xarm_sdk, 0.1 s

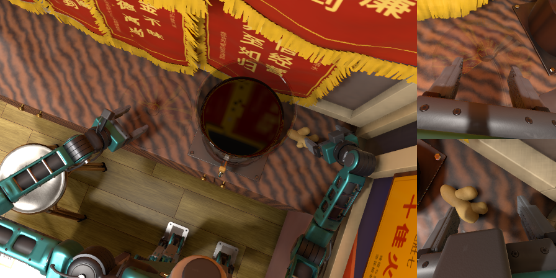R 590 -221 60, 36 34 -87, 68 -73 0, 92. L 430 324 97, 67 -34 -66, -46 -89 -1, 70. Camera 293 28 1267, 14 6 -99, 36 -93 -1
right.set_servo_cartesian([589.9, -221.0, 59.6, -179.8, -29.7, 42.6])
right.set_gripper_position(835)
left.set_servo_cartesian([430.1, 324.5, 97.0, -179.5, -48.5, -27.6])
left.set_gripper_position(632)

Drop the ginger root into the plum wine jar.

right.set_servo_cartesian([589.9, -220.9, 59.3, -179.8, -29.7, 42.5])
